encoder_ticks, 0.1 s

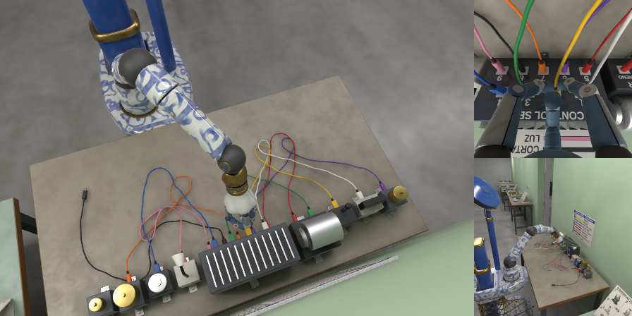R joints -10 34 19 80 -36 41 -15, 679 199 98, 54 -1 -84, 42 87 26, 10, tips 0 -7 140, 10 7 146, 17 -10 96. Torso joints 402. Base. Camera 858 83 1086, -37 16 -92, 34 94 2
1935,2438,2263,2962,1641,2520,1876,10,0,-7,140,10,7,146,17,-10,96,402,0,0,2048

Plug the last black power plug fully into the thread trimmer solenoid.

1935,2451,2263,2939,1640,2522,1869,0,0,1,140,-7,-4,134,17,-10,95,403,0,0,2048
